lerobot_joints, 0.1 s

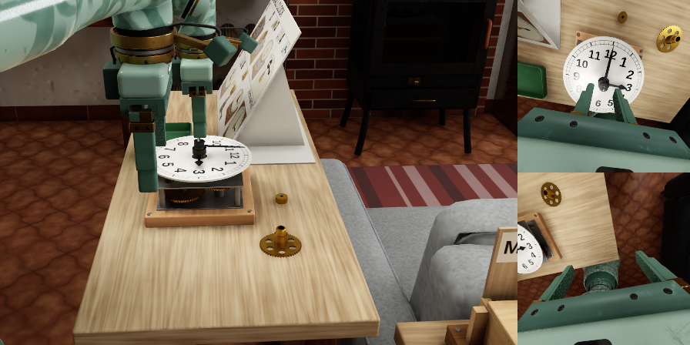R joints 133 36 -101 112 -99 106 -140, 456 -133 1002, 0 0 -100, 0 -100 0, 110. L joints 126 36 -109 107 133 -95 96, 502 152 923, 1 0 -100, 0 -100 0, 35. Torso joints 209. Base. Camera 534 -768 1304, 7 89 -46, 100 -7 1
{"right_j1.pos": 133.4, "right_j2.pos": 35.9, "right_j3.pos": -101.4, "right_j4.pos": 112.0, "right_j5.pos": -99.3, "right_j6.pos": 105.6, "right_j7.pos": -140.3, "right_grip.pos": 100, "left_j1.pos": 126.2, "left_j2.pos": 35.8, "left_j3.pos": -109.4, "left_j4.pos": 107.0, "left_j5.pos": 133.3, "left_j6.pos": -94.8, "left_j7.pos": 95.6, "left_grip.pos": 32, "t1.pos": 209.0, "forward.pos": 0.0, "left.pos": 0.0, "turn_left.pos": 0.0}

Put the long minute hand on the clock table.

{"right_j1.pos": 133.4, "right_j2.pos": 35.9, "right_j3.pos": -101.4, "right_j4.pos": 112.0, "right_j5.pos": -99.4, "right_j6.pos": 105.6, "right_j7.pos": -140.2, "right_grip.pos": 100, "left_j1.pos": 124.4, "left_j2.pos": 35.9, "left_j3.pos": -109.8, "left_j4.pos": 107.6, "left_j5.pos": 131.2, "left_j6.pos": -93.4, "left_j7.pos": 95.7, "left_grip.pos": 32, "t1.pos": 209.0, "forward.pos": 0.2, "left.pos": -0.1, "turn_left.pos": 0.0}
